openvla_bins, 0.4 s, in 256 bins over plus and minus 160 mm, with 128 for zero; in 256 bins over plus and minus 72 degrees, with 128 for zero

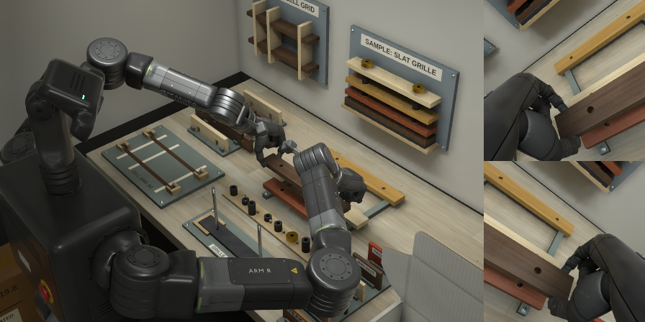R 229 103 1643, 3 77 64, 78 -42 46, 21, tips 15 22 124, 15 71 125, 7 44 64, -10 41 57, -22 41 51. L 76 -7 1802, 10 81 57, -78 42 -46, 21, tips 15 -22 124, 15 -72 126, 6 -44 64, -10 -41 57, -21 -41 52. Base. Camera 2040, -6 -79 -61

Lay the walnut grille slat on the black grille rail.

72 134 78 128 128 128 18 128 128 128 128 128 128 128 129 127 128 128 128 128 128 128 73 133 79 128 128 129 15 128 128 128 128 128 128 128 128 128 128 127 127 127 127 127 128 128 128
